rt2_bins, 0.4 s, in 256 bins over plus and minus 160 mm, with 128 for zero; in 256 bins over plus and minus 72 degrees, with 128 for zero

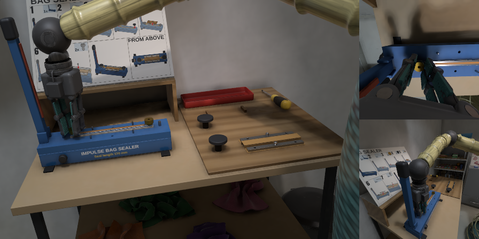R 857 57 93, 0 0 -100, -83 -56 0, 21. Base. Camera 80 422 435, 66 -64 -40, -72 -69 -7

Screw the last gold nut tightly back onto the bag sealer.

0 128 128 128 128 128 128 175 128 128 128
